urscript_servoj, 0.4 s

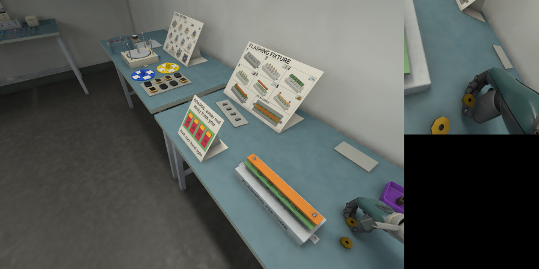R joints 86 74 -115 110 49 -34 46, 506 -291 20, 0 -1 -100, 98 22 0, 23, tips 15 26 124, 24 63 125, 6 64 125, -10 40 65, -22 39 59. Torso joints 677. Base. Camera 125 31 600, 63 31 -71, 44 -90 0
servoj([1.5056, 1.2921, -2.0023, 1.9177, 0.8585, -0.5853, 0.8056])
rq_move(195)
set_thumb([0.015, 0.026, 0.124])
set_index([0.024, 0.063, 0.125])
set_middle([0.006, 0.064, 0.125])
set_ring([-0.010, 0.040, 0.065])
set_little([-0.022, 0.039, 0.059])
set_torso([0.677])
set_base([0.000, 0.000, 0.0000])

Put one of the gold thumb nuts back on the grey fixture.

servoj([1.5218, 1.3042, -1.9958, 1.9368, 0.8777, -0.6055, 0.7902])
rq_move(236)
set_thumb([0.016, 0.038, 0.121])
set_index([0.023, 0.058, 0.124])
set_middle([0.006, 0.057, 0.123])
set_ring([-0.010, 0.040, 0.061])
set_little([-0.021, 0.039, 0.056])
set_base([0.000, 0.000, 0.0003])
